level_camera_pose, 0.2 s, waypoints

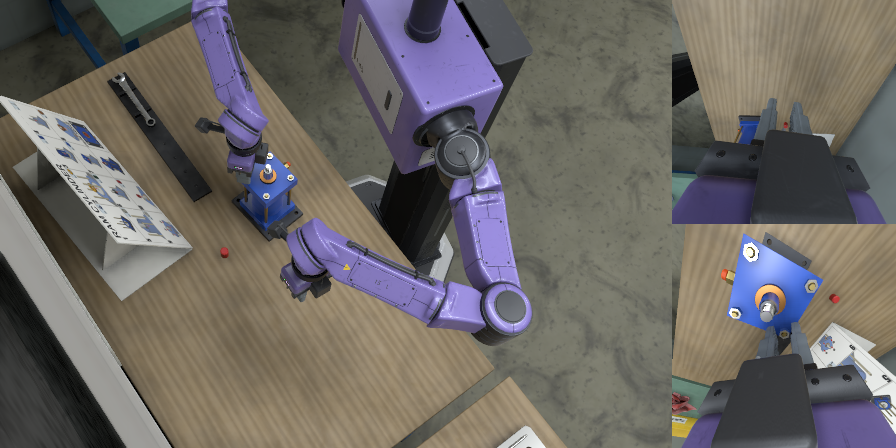R -59 1513 793, 0 100 0, -19 0 -98, 22. L 70 1427 505, 0 100 0, -83 0 -55, 22. Base. Camera 1688, 8 91 41, 100 -9 0
R485878448500600500481500402022 L517857376500600500417500445022 B500500500

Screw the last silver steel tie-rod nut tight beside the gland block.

R485878448500600500544500410022
